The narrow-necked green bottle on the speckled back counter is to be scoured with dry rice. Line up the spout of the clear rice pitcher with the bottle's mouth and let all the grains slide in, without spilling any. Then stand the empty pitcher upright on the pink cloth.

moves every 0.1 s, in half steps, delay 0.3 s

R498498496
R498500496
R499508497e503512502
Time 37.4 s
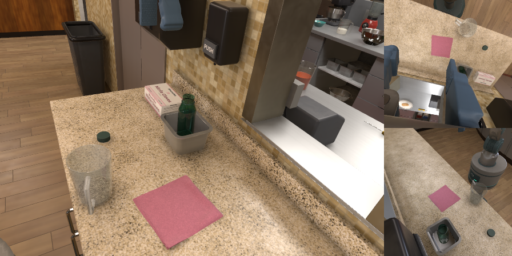C535 R480536382500600499453501588090e414499320

R498518499e505524503
R498530499e505536503
R497538498e503542502
R498546496e502546501
R498554496e500546500
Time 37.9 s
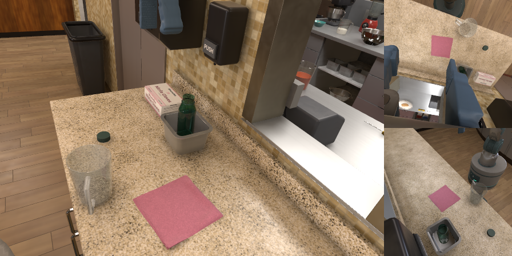C535 R480539382500600499453501588090e414503320

R499550497e502546501
R499548497e502546501
R499542497e503546502
R498540496e503546502
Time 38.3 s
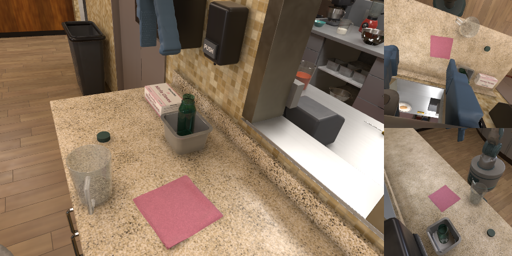C535 R480549382500600499453501588090e414512320

R497540498e503546502
R498542499e503546502
R498542499e503546502
R499542497e503546502
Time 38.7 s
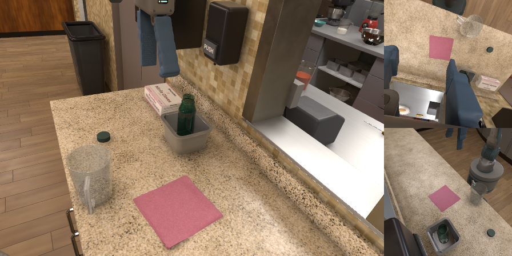C535 R480558382500600499453501588090e414521320

R498540496e503546502
R498540496e503546502
R498542499e503546502
R498544499e503546502
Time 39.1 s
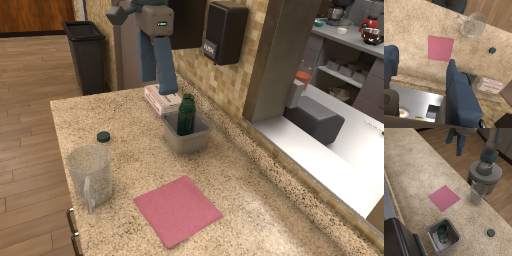C535 R480568382500600499453501588090e414530320

R499542497e503546502
R498542496e502546501
R498542496e503546502
R498542499e503546502
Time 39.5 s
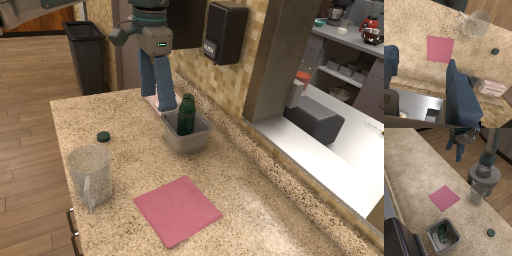C535 R480577382500600499453501588090e414539320

R498540499e503546502
R498540499e503546502
R498536496e503546502
R499528497e506546506
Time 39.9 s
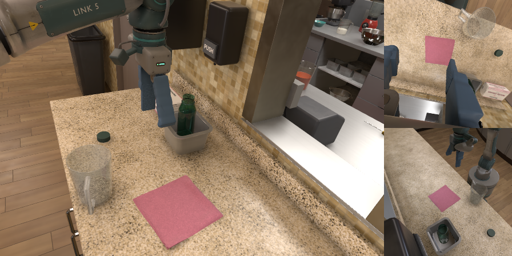C535 R480586382500600499453501588090e414548320

R499518497e506532506
hold
hold
hold
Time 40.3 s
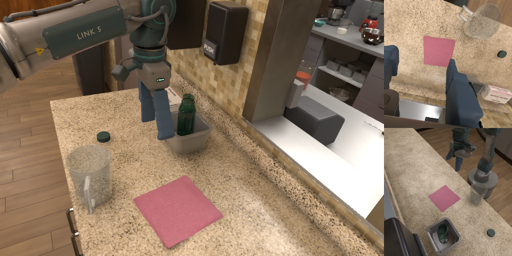C535 R480593382500600499453501588090e415557320

hold
hold
R489502495501502498464
R475508491502502494500
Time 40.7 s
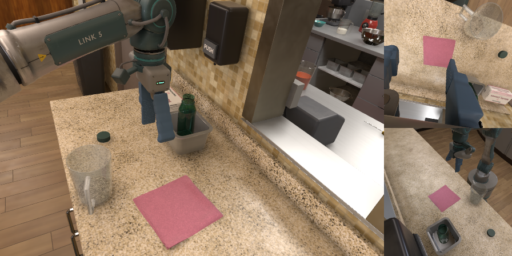C535 R480593382500600499453501588090e415557320

R452514482504504486500
R435522475507506478500
R426524472509508470500
R426528474511508464500
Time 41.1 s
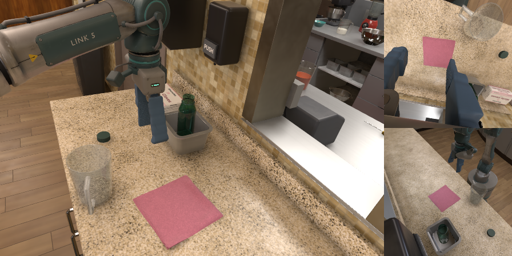C535 R477595381502600500454501589066e412556318

R423532472511508464500
R415536470511508467500
R407542467511510471500
R403548467513510473500
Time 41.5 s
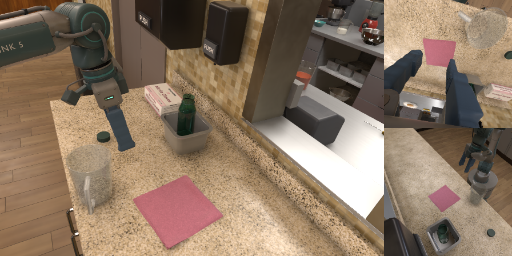C535 R461602375527596505460506592054e389552295

R404556468513510473500
R412562468514510474500
R423572472514512474500
R441580477515512476500
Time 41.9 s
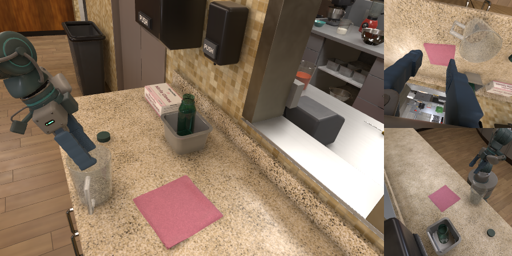C535 R442612369548587511468506594054e385556272

R470578488512512484500
R498570496510510492500
R511550502
R512528500
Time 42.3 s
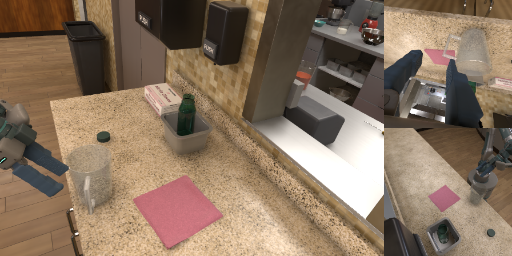C535 R430627365564575515476501597054e395559264

R507510500500500500500
R503502499
hold
hold
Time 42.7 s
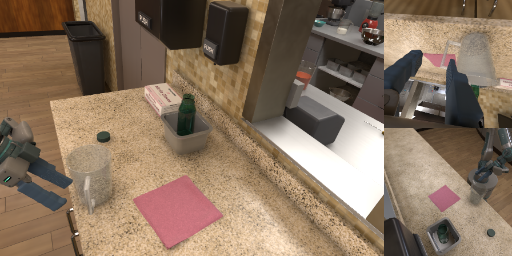C535 R432635365565574515478500598054e394558266

hold
hold
R498496499
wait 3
R506504502500500500482
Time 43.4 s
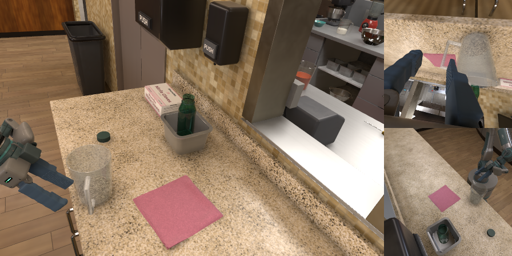C535 R432634365565574515478500598054e394558266

R513512501
R524524503
R532532506
R537538509498498499500
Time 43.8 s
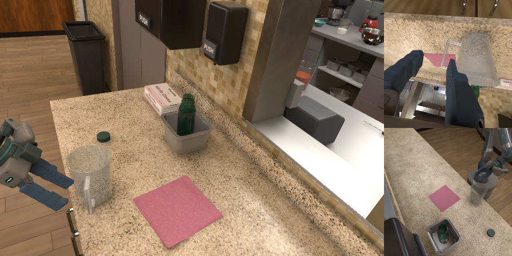C535 R433635365565574515478500598036e393557267

R537538509
R536538506
R534536503
R531530500
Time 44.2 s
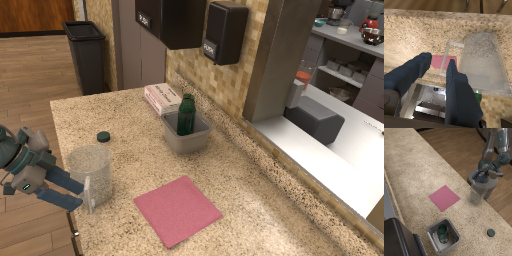C535 R440643367565574515477501597036e390556272

R525524497
R516516494
R509508494
hold
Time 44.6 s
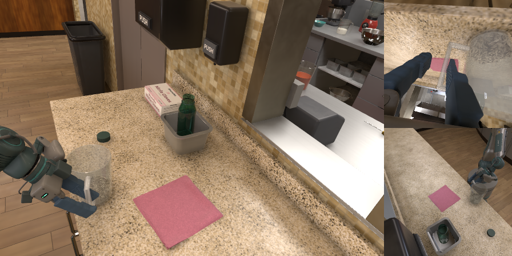C535 R447650367565574515477501597036e388554278

hold
R499498497
hold
R499498497500500500464
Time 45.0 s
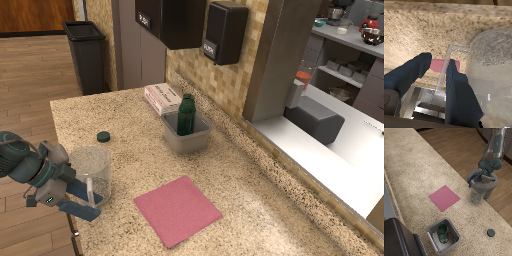C535 R448651367565574515477501597036e387554278

hold
R500496500
R500488500
R502478501
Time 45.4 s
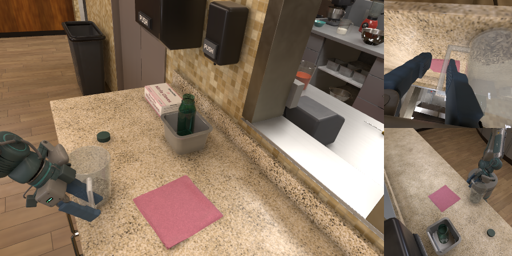C535 R448651367565574515477501597019e387554278

R511460505497498498500
R525444513496496500500
R545430522492494497500
R563426528490490496500
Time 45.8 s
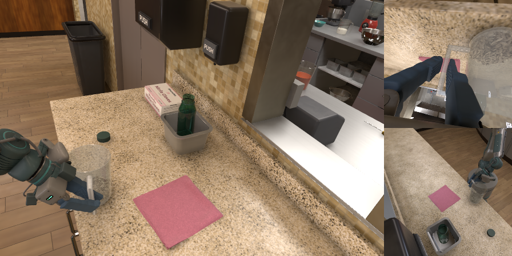C535 R449647367565574514477502597013e387555277

R577428535487488494500
R585432537485486493500
R589436540482484491500
R589438540483484489500
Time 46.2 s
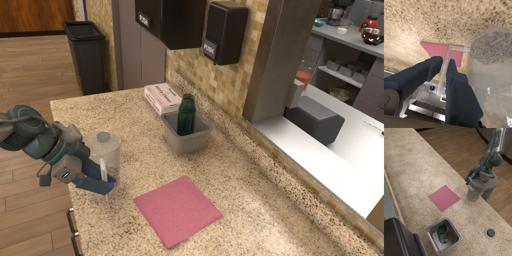C535 R461634373565575512470511595013e386554283

R590442541483484489500
R591444543483484489500
R590444545482482487500
R589446547482482487500
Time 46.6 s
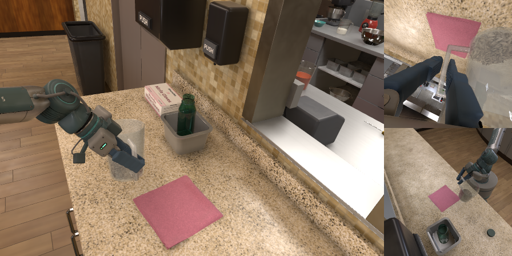C535 R480622381568573509461526588013e390552296

R588446549482482487500
R588446551482482487500
R589446554482482484500
R588446556480482483500
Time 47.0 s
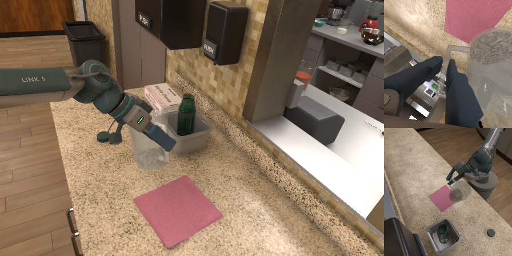C535 R499612390572569507453541578013e399553309

R584448558480482480500
R583446560480482480500
R580446565481482478500
R575444569479482477500
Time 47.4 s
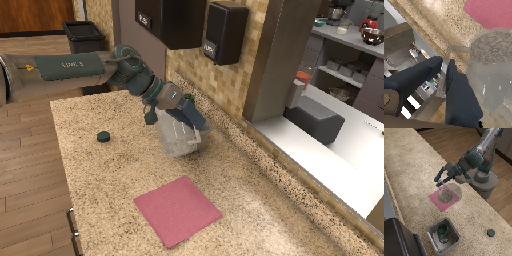C535 R517602402578562506450558564013e409556322

R568446572478482474500
R560446574478482472500
R550448574478482472500
R536450575478482472500
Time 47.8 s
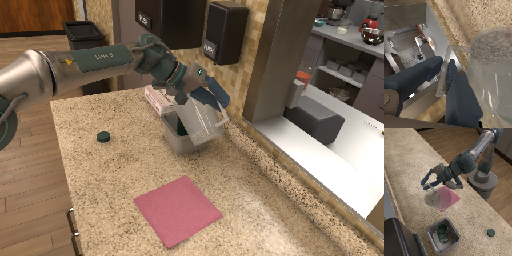C535 R533592415586551506452574547013e420563336

R518454573479484470500
R503458570480488471500
R485464564482490472500
R475470555484492476500
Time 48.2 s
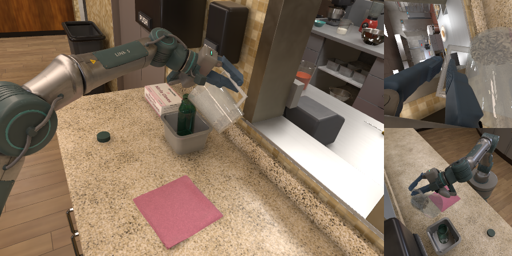C535 R542583430593535509464589529013e426571347

R469476542487494480500
R468482532489498484500
R474488519493500489500
R482492510497500493500
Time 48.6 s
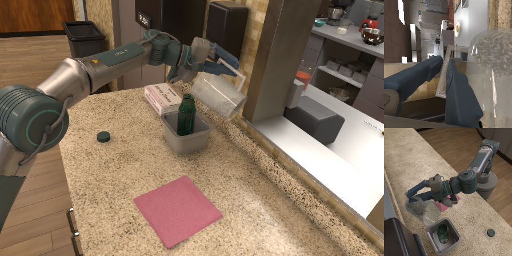C535 R539578442597521511478596516013e426575355

R492494502
hold
hold
R498496496
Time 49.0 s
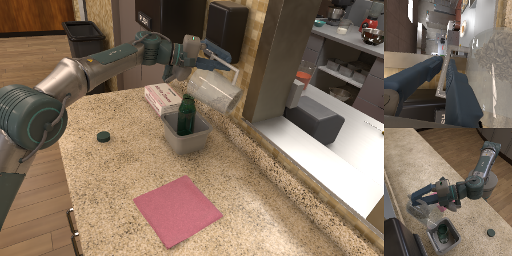C535 R535577446598515511483598513013e424576357

R498496496498500499500
hold
hold
hold
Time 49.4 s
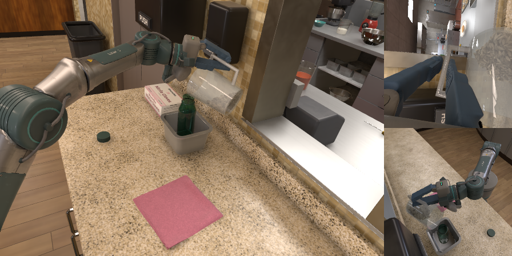C535 R535577446598515511483598512013e424576357

hold
hold
R490494501499500494500
R480492509496500488500
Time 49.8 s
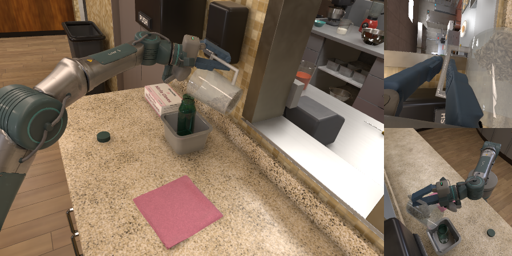C535 R535577446598515510483598512013e424576357

R466488516494500480500
R460488522494502475500
R459486524496500473500
R467490522492500479500
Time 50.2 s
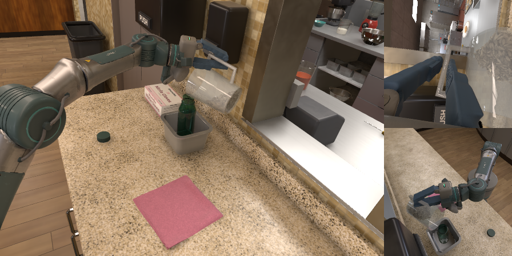C535 R532576448599508510491599509013e423576358

R490494527482502495500
R511502535469506511500
R524506544464506520500
R516504531473502513500
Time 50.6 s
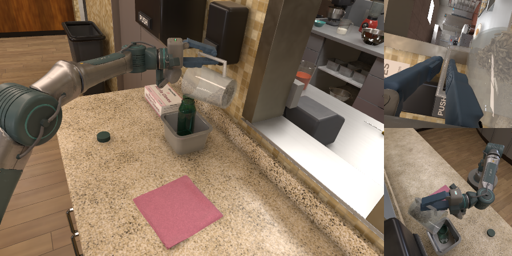C535 R526575454599496509504600502013e421579362

R504496509
R488484481506498490500
R476482463523496482500
R467482455532494475500
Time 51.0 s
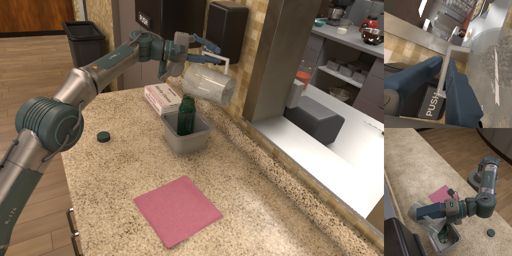C535 R529577461599509506492598484013e425591372

R461486449540492471500
R457492442549492465500
R464496449544492468500
R479494473523496482500
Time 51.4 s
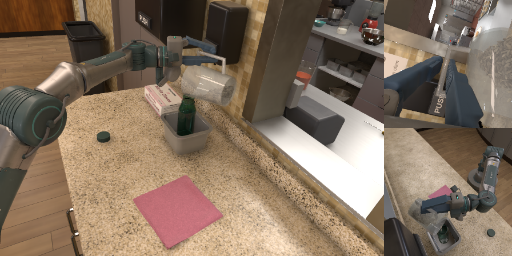C535 R523574453599490510510599505013e419577360

R506494509494504501500
R530496543464510522500
R540498556454510532500
R534500550455506530500
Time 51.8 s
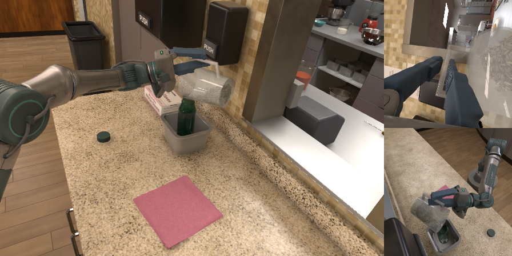C535 R519574448596475511522595521013e418573356

R529502540460504526500
R521502530468504520500
R509500515482502510500
R496494495498500496500
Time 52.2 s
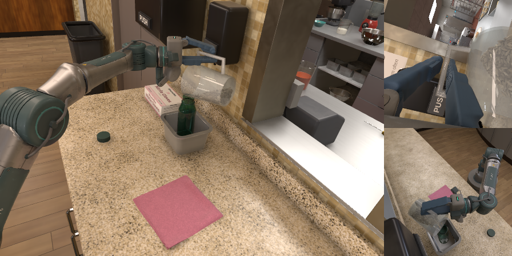C535 R527575459600501507500599490013e423585368

R480484471518496483500
R468482456529494476500
R463484450536492473500
R460490444544490468500
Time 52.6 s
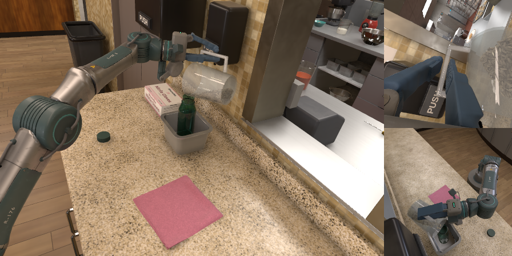C535 R527575460600501507500599487013e423586369

R460496444549490465500
R472496461532494475500
R494494494507500493500
R521494530476508516500
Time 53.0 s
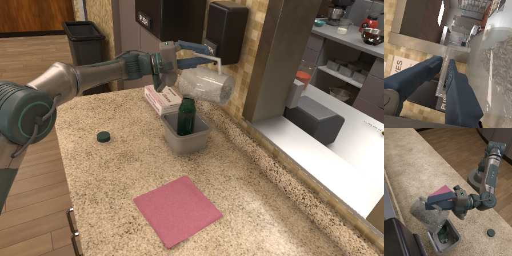C535 R519574449596476512522596518013e417573356

R538498552455512530500
R538498555452510534500
R532502546458508528500
R527504536464506522500
